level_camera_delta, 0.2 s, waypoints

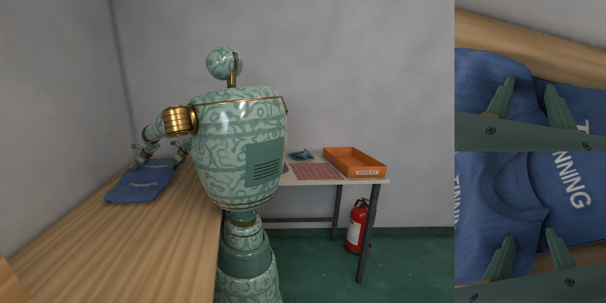R -385 500 1265, -69 72 2, 4 1 100, 44. L -614 500 1272, -69 72 5, 3 -3 100, 42. Base. Camera 1357, -1 31 95, 100 4 0

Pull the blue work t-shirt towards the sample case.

R499515499502499497501 L500518499501500496501 B500500500
